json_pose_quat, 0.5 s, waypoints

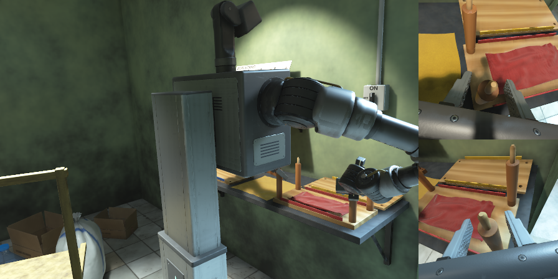R 495 -153 931, 73 43 -53, 51 -86 1, 54. L 477 174 927, 67 -23 -71, -34 -94 -1, 54. Base. Camera -519 -729 1368, 55 81 -19, 82 -57 -6
{"right": {"position": [0.495, -0.153, 0.931], "rotation": [0.127, -0.842, -0.235, -0.469], "gripper": 0.054}, "left": {"position": [0.477, 0.174, 0.927], "rotation": [0.061, 0.910, -0.161, 0.377], "gripper": 0.054}, "base": [0.000, 0.000, 0.000]}

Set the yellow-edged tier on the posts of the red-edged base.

{"right": {"position": [0.501, -0.151, 1.012], "rotation": [0.127, -0.866, -0.176, -0.450], "gripper": 0.051}, "left": {"position": [0.483, 0.172, 1.009], "rotation": [0.060, 0.926, -0.104, 0.359], "gripper": 0.051}}
